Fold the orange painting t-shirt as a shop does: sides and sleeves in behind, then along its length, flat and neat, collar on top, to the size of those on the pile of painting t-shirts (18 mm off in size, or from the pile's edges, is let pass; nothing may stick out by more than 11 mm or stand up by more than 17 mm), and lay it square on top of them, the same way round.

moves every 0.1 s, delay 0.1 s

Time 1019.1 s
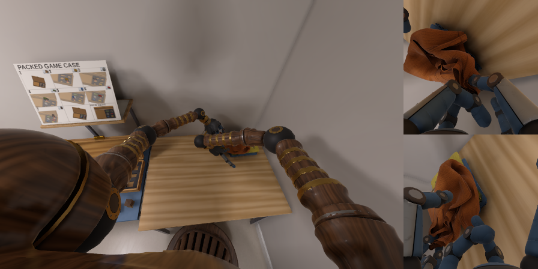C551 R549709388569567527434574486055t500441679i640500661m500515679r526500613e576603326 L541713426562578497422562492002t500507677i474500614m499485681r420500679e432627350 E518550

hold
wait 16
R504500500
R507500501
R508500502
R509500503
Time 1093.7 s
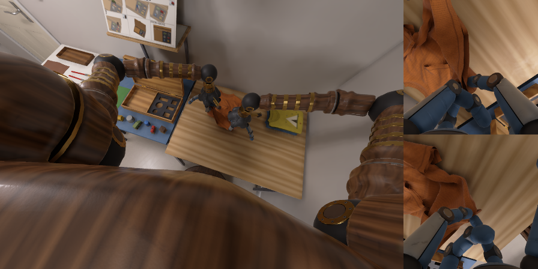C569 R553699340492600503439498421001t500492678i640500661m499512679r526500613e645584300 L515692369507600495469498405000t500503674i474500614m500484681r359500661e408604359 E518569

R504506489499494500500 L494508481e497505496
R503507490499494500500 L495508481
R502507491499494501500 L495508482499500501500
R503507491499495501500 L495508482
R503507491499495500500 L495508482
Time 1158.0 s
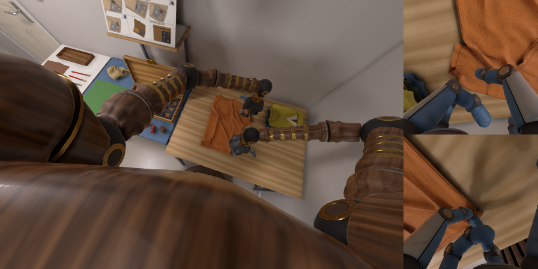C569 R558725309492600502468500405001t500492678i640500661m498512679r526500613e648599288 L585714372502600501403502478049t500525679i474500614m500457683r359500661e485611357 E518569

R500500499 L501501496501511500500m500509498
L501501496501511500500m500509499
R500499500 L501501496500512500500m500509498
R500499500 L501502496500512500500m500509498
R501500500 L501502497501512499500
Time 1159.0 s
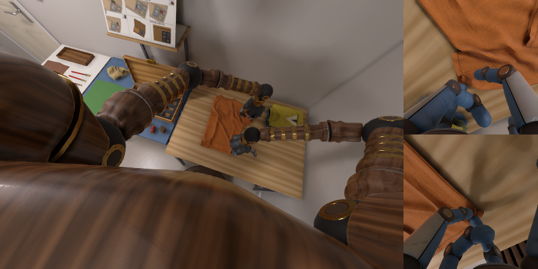C569 R559726310492600502468500405001t500492678i640500661m498512679r526500613e649599288 L587717368503600503403502524028t500522677i474500614m500475679r359500661e488610356 E518569

R501500500 L500504497501513500500
L499504497501512500500
R500499500 L499504498501512500500
R500499500 L499504498501512500500
L500503498501512500500
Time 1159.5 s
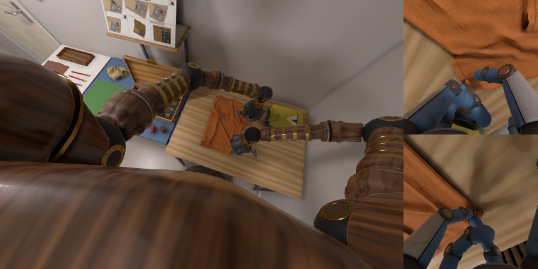C569 R560726310492600502468500405001t500492678i640500661m498512679r526500613e649599288 L588720367503600503412501547027t500522676i474500614m500475679r359500661e489610356 E518569

R500500499 L500503498500511500500
R500500500 L499503499500511499500
R500500500 L499503499501510499500e503499500
L498503499501510500500
R500499499 L499503499501510500500
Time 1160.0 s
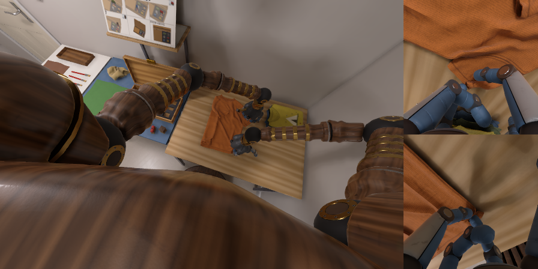C569 R560726310492600502468500405001t500492678i640500661m498512679r526500613e649598288 L588722367504600503423501564027t500522676i474500614m500475679r359500661e490610355 E518569

L499503499500509500500
L499502499500508500500
R499499500
hold
hold
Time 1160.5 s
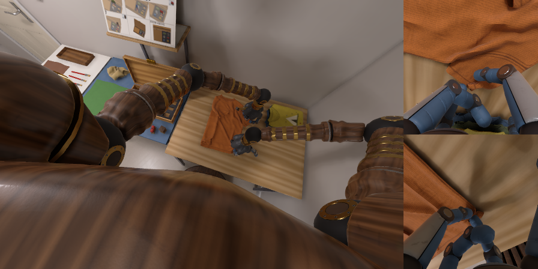C569 R561726311492600502468500405001t500492678i640500661m498512679r526500613e649598287 L588723367504600503433500574027t500522676i474500614m500475679r359500661e490610355 E518569

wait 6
L498501499
L498504500
L498506500
L498506500
L498505500
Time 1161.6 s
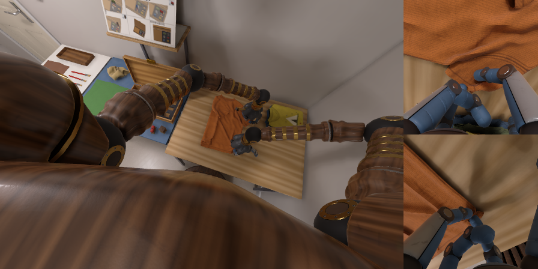C569 R561726311492600502468500405001t500492678i640500661m498512679r526500613e649598287 L588725367504600503432500574027t500522676i474500614m500475679r359500661e490611354 E518569

L498504500
hold
hold
L499499499
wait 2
L499500499
L499501500
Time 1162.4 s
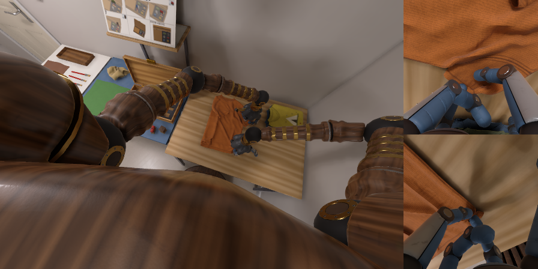C569 R561726311492600502468500405001t500492678i640500661m498512679r526500613e649598287 L588727367504600503432500574027t500522676i474500614m500475679r359500661e491612353 E518569

L498501500
L498501499
hold
L499501499
hold
L498501500
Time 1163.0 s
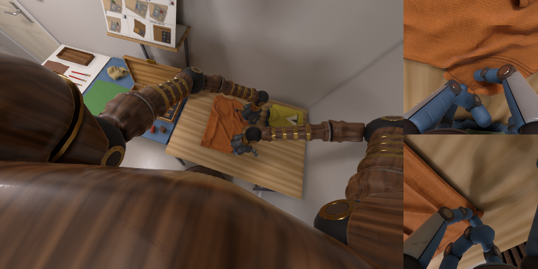C569 R561726311492600502468500405001t500492678i640500661m498512679r526500613e649598288 L588728367504600503432501574026t500522676i474500614m500476678r359500661e491613353 E518569

L498501500
hold
hold
L498502499
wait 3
Lt500495503m500505500
hold
Lt500495503m500505500
Lt500492499m500505499
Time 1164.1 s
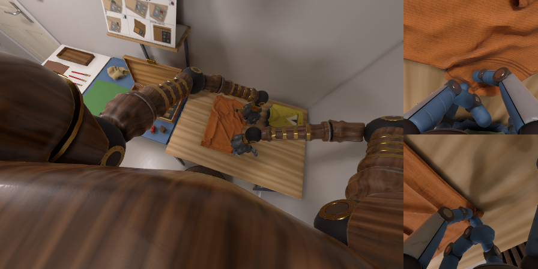C569 R561726311492600502468500405001t500492678i640500661m498512679r526500613e649598288 L588728368504600503432500574016t500516678i474500614m500481678r359500661e491613353 E518569

L499502498t500489497m500505500
Lt500490496m500505499
Lm500505499
Lm500505499
Lm500505499
Lm500505499
Lm500505499
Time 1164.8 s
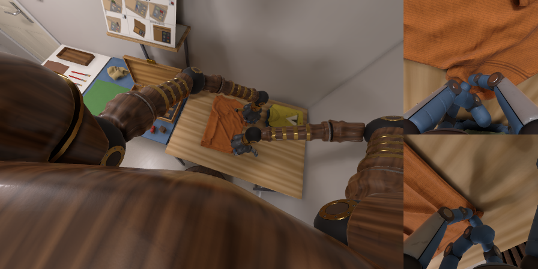C569 R561726311492600502468500405001t500492678i640500661m498512679r526500613e649598288 L588728367504600503432501574000t500507677i474500614m500487678r359500661e491613353 E518569

Lm500506499
Lm500507498
L498501500
R500500500 L498499501
L498497501501499500500m500506497
R500499501 L499495501
R500499501 L500494501500498500500
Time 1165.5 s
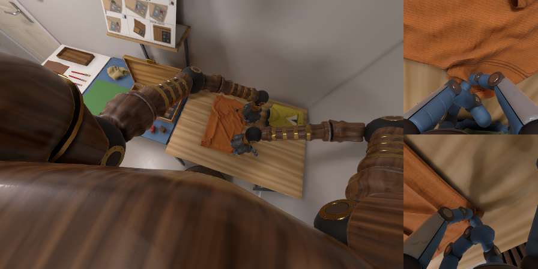C569 R561726311492600502468500405001t500492678i640500661m498512679r526500613e649598287 L588727368504600504432500573000t500508677i474500614m500488679r359500661e491613353 E518569

R501499500 L500495502
R501500500 L501497503500498500500
R501500501 L501498504500498500500
R501499501 L502498504500498500500
R501499502 L503498504500498500500
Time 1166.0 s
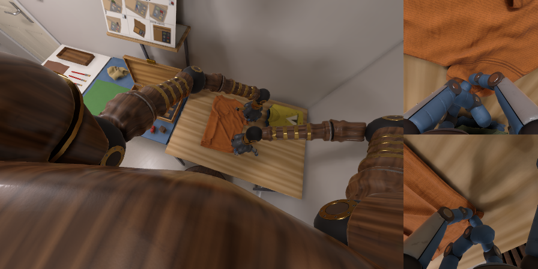C569 R562726312492600502468500405001t500492678i640500661m498512679r526500613e650597288 L589726370504600503429500571000t500508677i474500614m500489679r359500661e492612353 E518569

R501499501 L503498505501498500500
R501499501 L504499505501498500500
L504499505500498500500
R500500501 L504499505500498500500
R500500501 L504499505
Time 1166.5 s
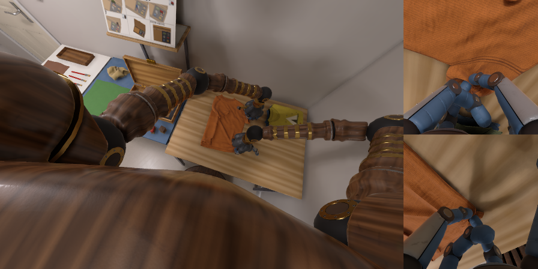C569 R563726312492600502468500405001t500492678i640500661m498512679r526500613e650596288 L591726373503600504426500568000t500508677i474500614m500489679r359500661e495612351 E518569

L503498503501499499500
R500499500 L502498502
hold
L499499500500500500500
hold
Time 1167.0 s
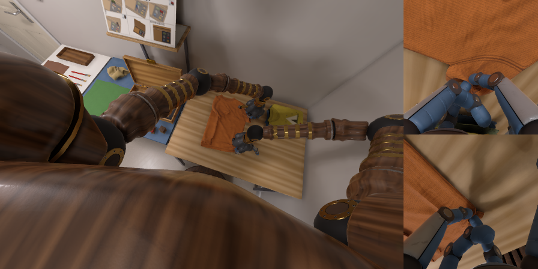C569 R563726313492600502468500405001t500492678i640500661m498512679r526500613e650596288 L593726375504600504426500567000t500508677i474500614m500489679r359500661e497612350 E518569

hold
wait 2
R499498499500500499500 L498497499500498499500
R500497499499500498500 L497495500499497499500
R499497499499500497500 L497492500499497499500
R498497499499500496500 L497491500499497498500
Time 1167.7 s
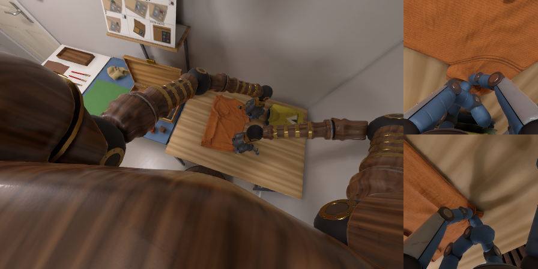C569 R563725313494600502468500405001t500492678i640500661m498512679r526500613e649596289 L593725375504600504424501565000t500508677i474500614m500489679r359500661e496611351 E518569

R498496499499500496500 L497490500499497498500
R498495499499500496500 L496490500499497498500e494495506
R497495500499500496500 L495489500499496498500
R497496500499500496500 L495488500499495498500
R497496500498500496500 L493489501499495497500
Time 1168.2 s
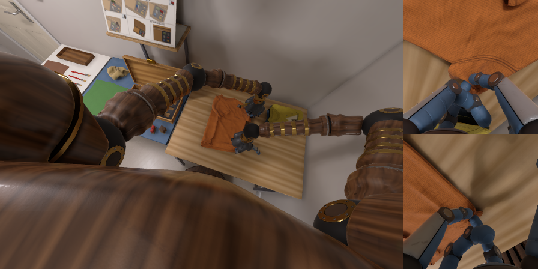C569 R563723313500600500468500405001t500492678i640500661m498512679r526500613e646595293 L592720375507600503420504560000t500508677i474500614m500489679r359500661e491609355 E518569

R496495500498500495500 L492489501499496497500
R496495500499500495500 L491489502499495497500
R496495500499500495500 L490488502499495497500
R495495500498500495500 L489488502498495497500
R495495501498500494500 L488489503498494498500
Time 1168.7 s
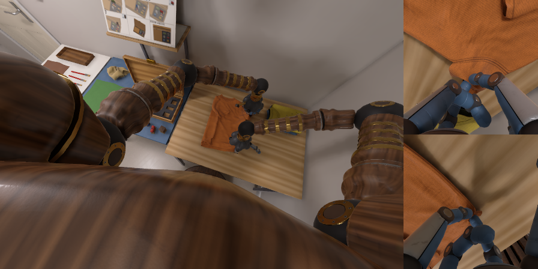C569 R562721313509600497468500405001t500492678i640500661m498512679r526500613e641594299 L588714376513599502415510552000t500508677i474500614m500489679r359500661e482609359 E518569

R494495501498500494500 L486490503499494498500
R494496500498500494500 L485490503499494497500
R493496500498500494500 L484490504498494497500e478499505
R493496501498499494500 L483491504498494497500e478499505
R493496501498499494500 L482492505499494497500e477501504
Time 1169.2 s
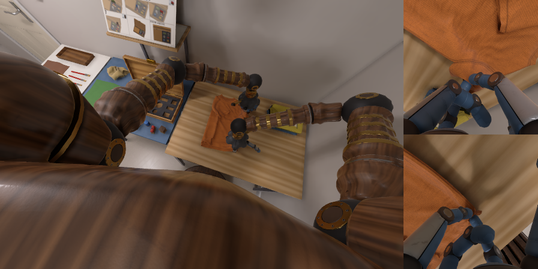C569 R560719313519598493468500405001t500492678i640500661m498512679r526500613e633595307 L581709378518598501410515541000t500508677i474500614m500488679r359500661e470608362 E518569

R493497501499500494500 L482494505499494496500e476504502
R493497501499500494500 L481495505498494496500e476504501
R493497501498500494500 L480496505498494497500
R493498502498500494500 L481497505498494497500
R493498501498500494500 L481498504499494497500
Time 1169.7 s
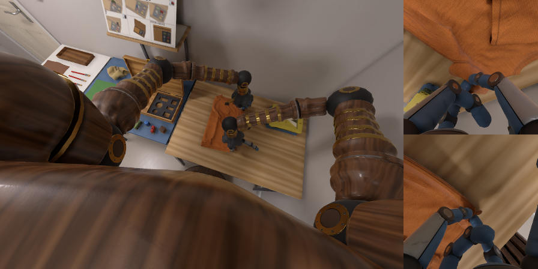C569 R557717314530595490468500405001t500492678i640500661m498512679r526500613e624596314 L572706381524597501407522530000t500508677i474500614m500488679r359500661e455610364 E518569

R494498501498500494500 L481500504499494497500
R494499501498500494500 L482501504498494497500
R493500500498500494500 L483502504498494497500
R494500501499500494500 L484503504499494497500e481506496
R494500500499500494500 L484504504499494497500e483505496
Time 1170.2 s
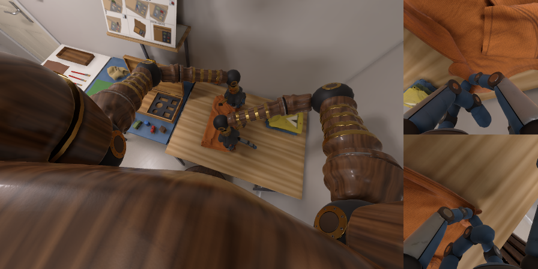C569 R554717315541590487468500405001t500492678i640500661m498512679r526500613e614598320 L562706384530595501406529518000t500508677i474500614m500488679r359500661e442614362 E518569

R495500500498500495500 L486504504499494497500
R496500500498500495500 L487505503499494497500
R496500500499500495500 L489506502499494497500
R496501500499500495500 L490506502499495497500
R496501500498500495500 L491506502499495498500
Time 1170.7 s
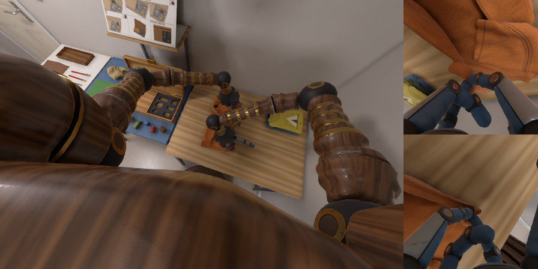C569 R552717315550585484468501405001t500492678i640500661m498512679r526500613e604601323 L555709387535594503406535507000t500508677i474500614m500488679r359500661e432618358 E518569

R497501500498500495500 L492507501499495498500
R498501500499500495500 L493507500499495497500
R499501500499499496500 L494507500499495497500
R499501499499499496500 L496506500500495498500
R499501499499500496500 L497506501500496498500
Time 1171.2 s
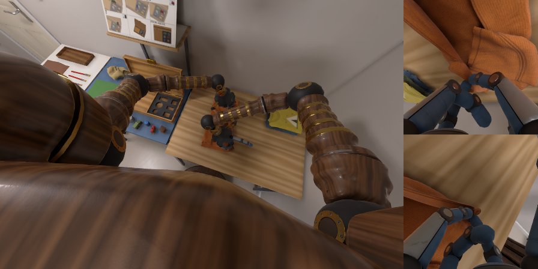C569 R551717316557580482469501405001t500492678i640500661m498512679r526500613e597603325 L551713388539592505408540497000t500508677i474500614m501488679r359500661e427623354 E518569

R499501499499500496500 L498506500499496498500
R499501499499500497500 L498506499499496498500
R499501498499500497500 L498505499500497498500
R500501499500500497500 L499504499500497499500
R501501499500500498500 L500504498500497499500
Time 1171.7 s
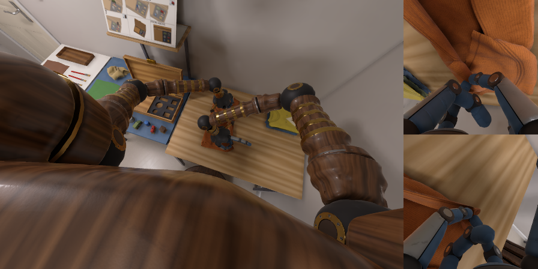C569 R550718316563575480469501405001t500492678i640500661m499512679r526500613e591605326 L549717388542590507410543490000t500508677i474500614m501488679r359500661e424627350 E518569

hold
L501500499
R500499499500500500500 L501499500500500500500
L500499499
hold
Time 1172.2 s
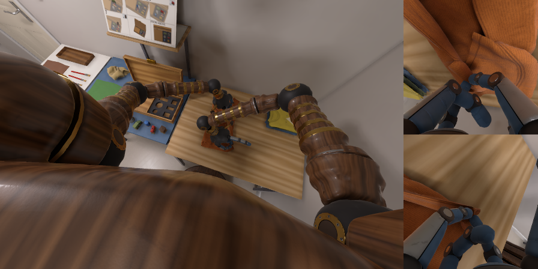C569 R550718316564574480469501405001t500492678i640500661m499512679r526500613e590606326 L550718388543590507411544487000t500508677i474500614m501488679r359500661e424628349 E518569

hold
R501500498 L501499498
R502500498 L502499498
hold
hold
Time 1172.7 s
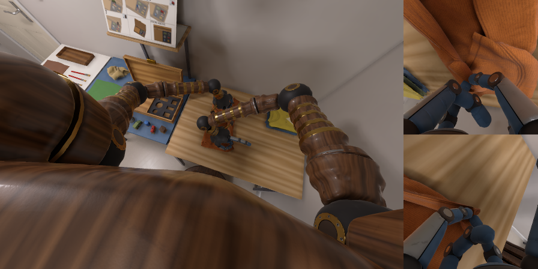C569 R551718316564574480469501405001t500492678i640500661m499512679r526500613e590606326 L550718388543590507411544487000t500508677i474500614m501488679r359500661e424628349 E518569

hold
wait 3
R499500499500500499500 L499500499e501497503
R497500500 L497500500
R496500500500500499500 L496500501500499499500
R495501500499500499500 L495500500
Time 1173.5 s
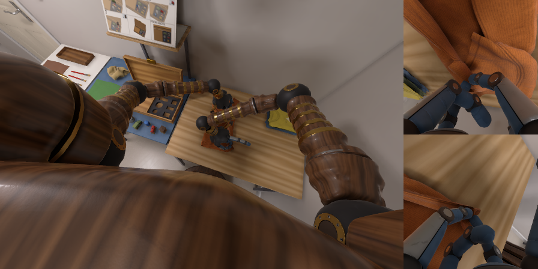C569 R550718316565573479469501405001t500492678i640500661m499512679r526500613e589606326 L549718389543590508411544487000t500508677i474500614m501488679r359500661e423628349 E518569

R494501500499500498500 L494500500499499499500
R494501500 L495500500499499499500
R494501500500500499500 L495501500500499499500
R494501500500500499500 L495501500500499499500
R495500501500500499500 L496500501500499499500
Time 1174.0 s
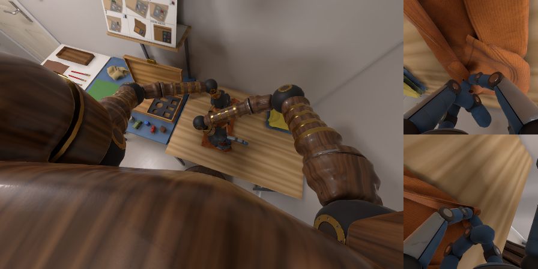C569 R547719317567571478469501405001t500492678i640500661m499512679r526500613e584608326 L546719389545589508412546485000t500508677i474500614m501488679r359500661e420629347 E518569

R497500500500500499500 L497499500
R499500499
L500499499
hold
hold
hold
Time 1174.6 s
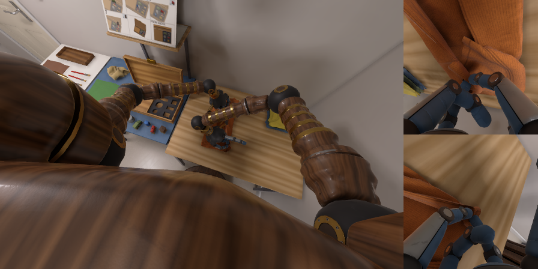C569 R545719317568570478468501405001t500492678i640500661m499512679r526500613e581609326 L545719390546589508413547484000t500508677i474500614m501488679r359500661e419629347 E518569

Rt500490502m501505500
R500499499
Rt500490502
Rt500490502m501505501
Rt500490501m501505500
Rt500490501m500505500
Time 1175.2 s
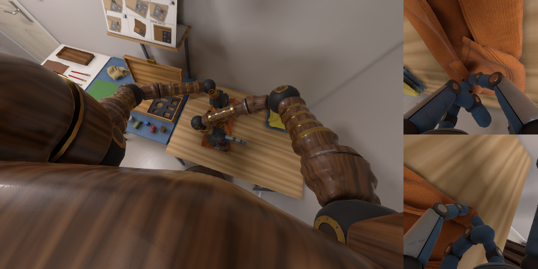C569 R545719317568570478469501405018t500480680i640500661m500517679r526500613e581609326 L545719390546589508413547484000t500508677i474500614m501488679r359500661e419629347 E518569

Rt500495500m500505500
Rt500500498m500505500
Rt500503498m500505500
Rt500503497m500505500
Rt500504497
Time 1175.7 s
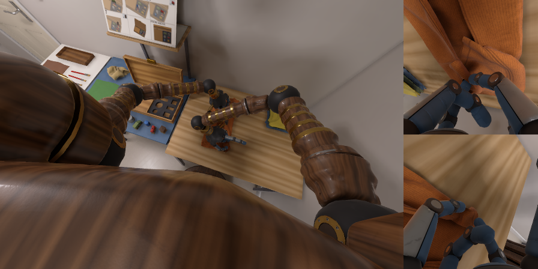C569 R545719317568570478469501405032t500473679i640500661m500524679r526500613e581609326 L545719390546589508413547484000t500508677i474500614m501488679r359500661e419629347 E518569

hold
hold
Lt500510502m499497500
hold
Lt500510502
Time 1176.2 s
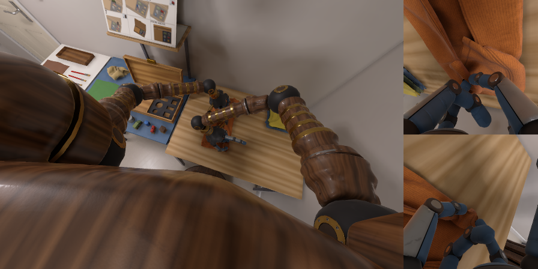C569 R545719317568570478469501405031t500476676i640500661m500527679r526500613e581609326 L545719390546589508413547484001t500509677i474500614m500489678r359500661e419629347 E518569

Lt500510502m500498501
Lt500510501
Lt500510501
Lt500510501
Lt500510501
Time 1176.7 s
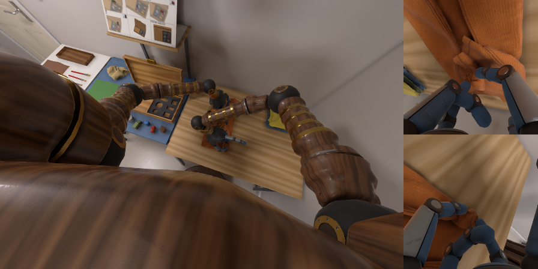C569 R545719317568570478469501405031t500476676i640500661m500527679r526500613e581609326 L545719390546589508413547484022t500527680i474500614m500485679r359500661e419629347 E518569

Lt500506500
Lt500502499
Lt500499498
Lt500498498
L500499499500499500500t500500499
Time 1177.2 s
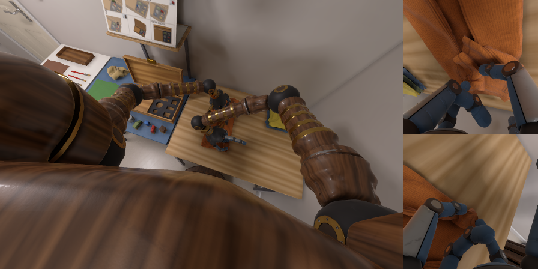C569 R545719317568570478469501405031t500476676i640500661m500527679r526500613e581609326 L545719390546589508413547484030t500535680i474500614m500485679r359500661e419629347 E518569

R500495499501500502500 L500496499499496501500
R499491500501500504500 L500493499498492502500
R500489500502500505500 L501491498497491502500
R501489499502500506500e514488502 L501491498497490503500
R501490499502500506500 L501491499497489503500
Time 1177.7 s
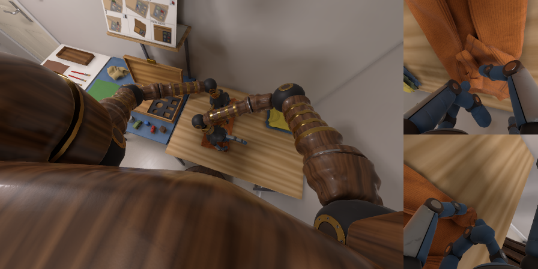C569 R545716317564574480469501405031t500476676i640500661m500527679r526500613e585606327 L544717390543590509414544474030t500535679i474500614m500485679r359500661e419630346 E518569

R501491500502500506500 L501492498497488503500
R502493500502500507500 L501492498497488503500
R504494500502500507500 L502491499496488504500e510499505
R507495499502500507500 L503491499496487504500e513498507
R511495499502500507500 L505491499496487504500
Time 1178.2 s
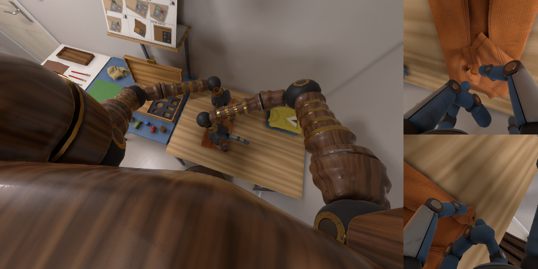C569 R545712318555582483469501405031t500476676i640500661m500527679r526500613e595601326 L544712390535593512420537453030t500535679i474500614m500485679r359500661e423631347 E518569

R513495498502500507500 L507491498496487504500
R515496498502500507500 L508491499496486504500
R516497498502501508500 L510491499496486504500
R517497498503501508500 L512492499496486504500
R516498498503500507500 L512493499497486504500
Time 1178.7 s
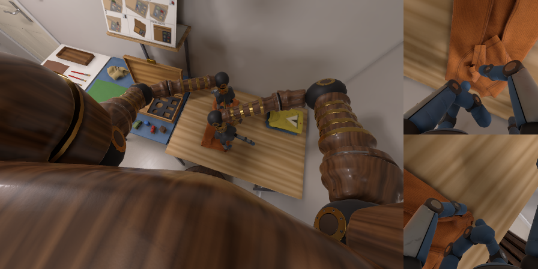C569 R551710318542589486468500405031t500476676i640500661m500527679r526500613e611596322 L547708390525596512433526430030t500535679i474500614m500485679r359500661e431631349 E518569

R515499498502500507500 L511494499497486504500
R514500497502500508500 L511496499496486504500e525495506
R513502497503500508500 L510498499496486504500e525495506
R513504497503500507500 L510498499496487503500e524497504
R513505497502500507500 L509499499496487503500e523497502
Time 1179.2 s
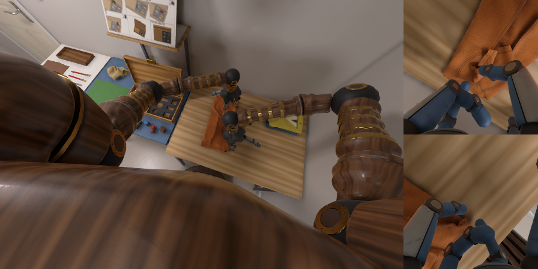C569 R559711317529595491468501405031t500476676i640500661m500527679r526500613e628593313 L553706390515598510453516413030t500535679i474500614m500485679r359500661e443630351 E518569

R511506498502500507500 L508500500497487503500
R508506499502500507500 L508500499497488504500
R505507499502500507500 L508501499497488503500
R503507498503500506500 L508501500497488503500
R501507498503500506500 L508502500497489503500
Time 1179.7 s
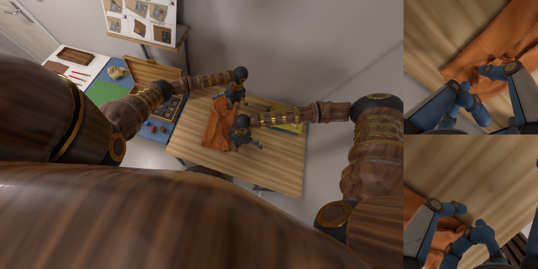C569 R564715317516599494469500405031t500476676i640500661m500527679r526500613e639592303 L558707390507600505475507403030t500535679i474500614m500485679r359500661e454629352 E518569

R500507499502500506500 L508502499497490503500
R500508499501500505500 L507502499497490502500
R500508500502500505500 L505502499498491502500
L502501499
R499500499 L500500499500499500500
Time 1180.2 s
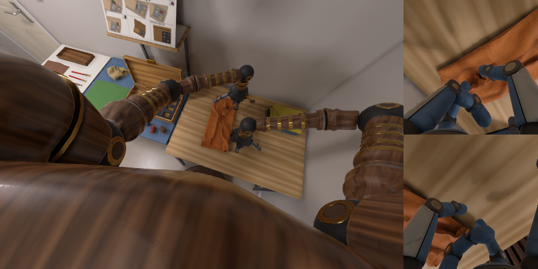C569 R564720317506600498469500405031t500476676i640500661m500527679r526500613e645594296 L562708390501600500495500400030t500535679i474500614m500485679r359500661e464628352 E518569

hold
hold
hold
hold
R499500499 L499499500
R498500499
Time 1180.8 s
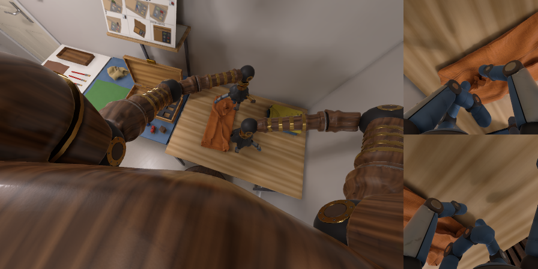C569 R564720317505600499469500405031t500476676i640500661m500527679r526500613e645595295 L562709390500600500496500400030t500535679i474500614m500485679r359500661e465628352 E518569

hold
hold
hold
Rt500505503m500495500
hold
Rt500507501m500495500
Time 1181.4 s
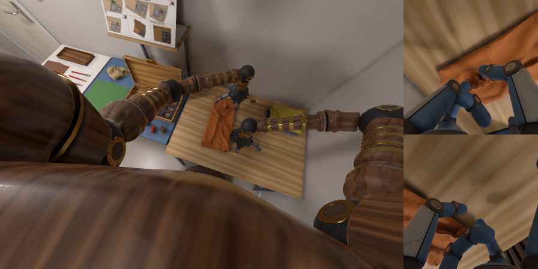C569 R564720317505600499469500405030t500477677i640500661m500526679r526500613e645595295 L562709390500600500496500400030t500535679i474500614m500485679r359500661e465628352 E518569

Rt500508498m500495500
Rm500495500
Rm500495500
Rm500495500
Rm500496500
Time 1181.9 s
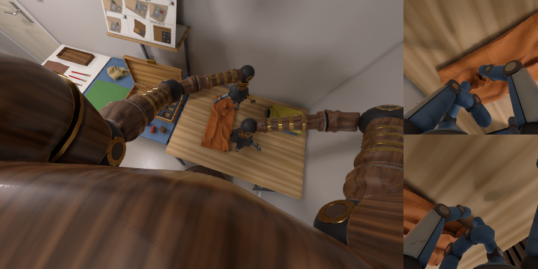C569 R564720317505600499469500405012t500488677i640500661m500519679r526500613e645595295 L562709390500600500496500400030t500535679i474500614m500485679r359500661e465628352 E518569

hold
Rt500501499
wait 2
Lt500492500m500495500
hold
Lt500494500m500495500
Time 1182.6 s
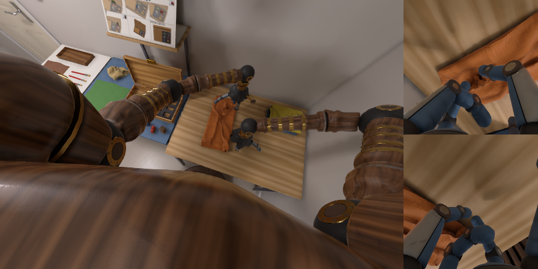C569 R564720317505600499469500405007t500489676i640500661m500515679r526500613e645595295 L562709390500600500496500400029t500533679i474500614m500485679r359500661e465628352 E518569

Lm500495500
Lm500495500
Lm500495500
Lt500499499
Lt500497498
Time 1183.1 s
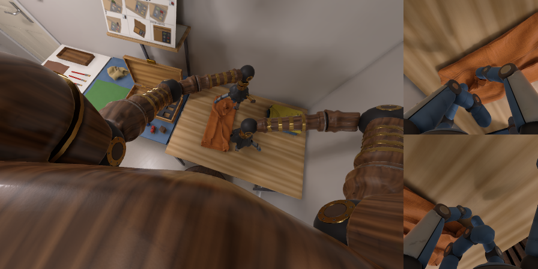C569 R564720317505600499469500405007t500489676i640500661m500515679r526500613e645595295 L562709390500600500496500400031t500527679i474500614m500477679r359500661e465628352 E518569

hold
hold
R497502500 L498502500t500499499
R494505501 L499506501
R493505501 L499508501
R493504501 L498508501e504499501
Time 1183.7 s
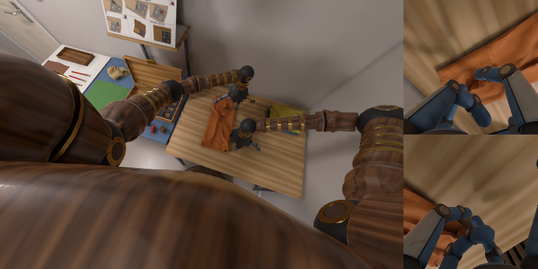C569 R562721317505600499469500405007t500489676i640500661m500515679r526500613e644596296 L562710390500600500496500400029t500524676i474500614m500475679r359500661e465628351 E518569

R493502501 L498508500e504499501
R492500500 L498508500
R491499500 L498508500
R491499500 L497509500
R491499500 L497509500
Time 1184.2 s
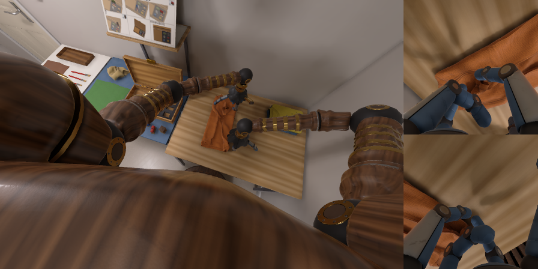C569 R559722318505600499469500405007t500489676i640500661m500515679r526500613e641598298 L561715391500600500496500400029t500524676i474500614m500475679r359500661e466628351 E518569

R490500500 L497509500
R489500500 L497509500
R489499500 L496509499
R489499500 L495509499
R489499500 L493507500
